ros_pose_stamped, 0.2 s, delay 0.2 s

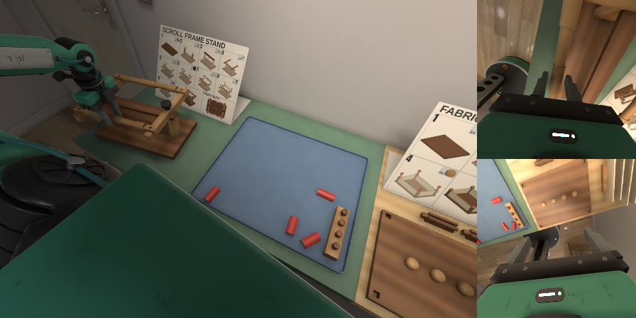R 462 -319 388, 0 0 -100, 0 -100 0, 110. L 298 698 165, 0 0 -100, 95 30 0, 35. Base. Head 37 53. Camera 113 46 650, 48 36 -80, 60 -80 0
right_pose: {position: {x: 0.4618, y: -0.3187, z: 0.3876}, orientation: {x: 1.000, y: 0.000, z: -0.001, w: 0.000}}
right_gripper: {position: 0.1100}
left_pose: {position: {x: 0.2984, y: 0.6977, z: 0.1654}, orientation: {x: 0.592, y: 0.806, z: 0.000, w: 0.002}}
left_gripper: {position: 0.0348}
base: {forward: 0.0000, left: 0.0000, turn_left: 0.000}
head: {pan: 0.639, tilt: 0.921}

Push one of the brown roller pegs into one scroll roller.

right_pose: {position: {x: 0.4616, y: -0.3187, z: 0.3878}, orientation: {x: 1.000, y: 0.000, z: -0.001, w: 0.000}}
left_pose: {position: {x: 0.3059, y: 0.6769, z: 0.2184}, orientation: {x: 0.612, y: 0.791, z: 0.000, w: 0.003}}
left_gripper: {position: 0.0318}
head: {pan: 0.636, tilt: 0.921}
